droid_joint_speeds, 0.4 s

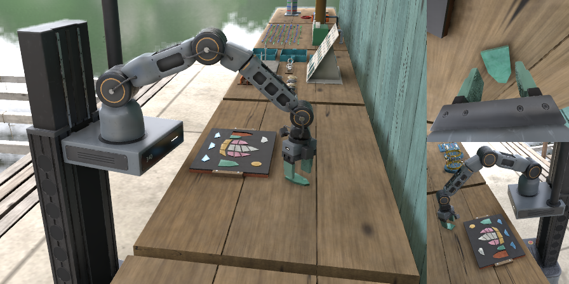R joints -15 60 72 0 48 -131, 602 141 857, -1 0 -100, 58 82 0, 58. Torso joints 554. Base. Camera 884 -1187 1506, -36 85 -38, 92 39 -2

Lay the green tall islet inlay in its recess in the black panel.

[0.00, 0.05, -0.02, 0.00, -0.02, 0.00, 0.45, 0.000, 0.000, 0.000, 0.000]
